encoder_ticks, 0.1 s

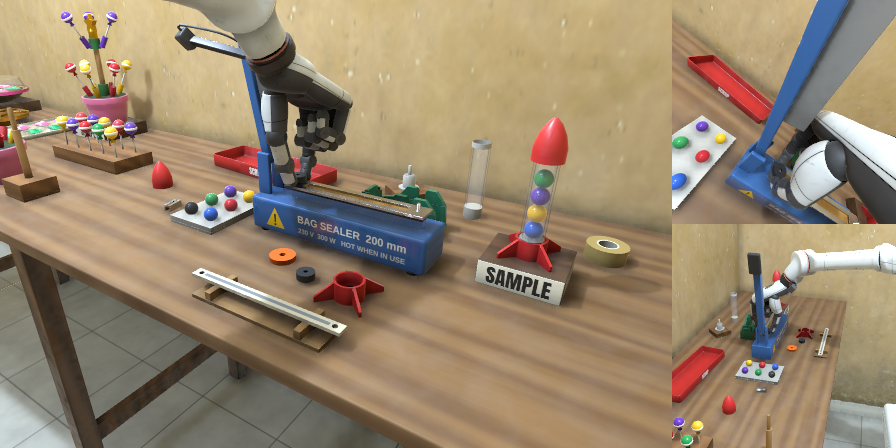R joints 25 9 93 5 51 -45, 654 -196 102, 0 0 -100, 100 -5 0, 11, tips 21 42 176, 23 84 178, 9 64 89, -14 61 79, -31 59 72. Torso joints 262. Base. Camera 59 -600 344, 79 45 -42, 49 -87 0
2327,2153,3112,2107,2627,1539,11,21,42,176,23,84,178,9,64,89,-14,61,79,-31,59,72,262,0,0,2048

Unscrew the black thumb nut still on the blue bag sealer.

2327,2153,3111,2107,2628,1539,9,21,38,176,23,88,178,9,64,93,-14,59,82,-31,58,75,262,0,0,2048
